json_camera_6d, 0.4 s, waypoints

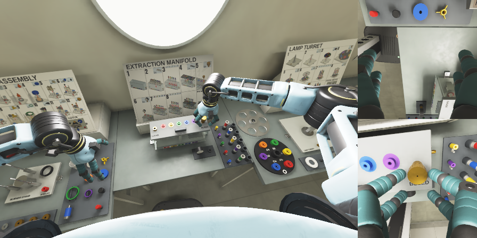R 124 10 657, 0 57 82, 100 -8 5, 30, tips 19 -23 131, 19 23 131, -19 23 131, -19 -23 131. L -297 151 502, 0 57 82, -19 -81 56, 112, tips 19 66 131, 19 -66 131, -19 -66 131, -19 66 131. Base. Head -5 55. Camera 718, 0 -57 -82
{"right": {"position": [0.124, 0.010, 0.657], "rotation": [-0.094, -0.816, 0.570, 0.996, -0.079, 0.051], "gripper": 0.030, "thumb": [0.019, -0.023, 0.131], "index": [0.019, 0.023, 0.131], "middle": [-0.019, 0.023, 0.131], "ring": [-0.019, -0.023, 0.131]}, "left": {"position": [-0.297, 0.151, 0.502], "rotation": [-0.982, 0.157, -0.103, -0.188, -0.808, 0.558], "gripper": 0.112, "thumb": [0.019, 0.066, 0.131], "index": [0.019, -0.066, 0.131], "middle": [-0.019, -0.066, 0.131], "ring": [-0.019, 0.066, 0.131]}, "base": [0.000, 0.000, 0.000], "head": [-0.089, 0.961]}

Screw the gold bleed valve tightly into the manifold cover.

{"right": {"position": [0.140, 0.000, 0.663], "rotation": [-0.929, -0.303, 0.211, 0.370, -0.764, 0.529], "gripper": 0.030, "thumb": [0.018, -0.023, 0.131], "index": [0.019, 0.024, 0.131], "middle": [-0.019, 0.024, 0.131], "ring": [-0.019, -0.023, 0.131]}, "left": {"position": [-0.296, 0.151, 0.502], "rotation": [-0.982, 0.156, -0.104, -0.188, -0.808, 0.558], "gripper": 0.112, "thumb": [0.019, 0.066, 0.132], "index": [0.019, -0.065, 0.132], "middle": [-0.019, -0.065, 0.132], "ring": [-0.019, 0.066, 0.131]}, "base": [0.000, 0.000, 0.000], "head": [-0.092, 0.960]}
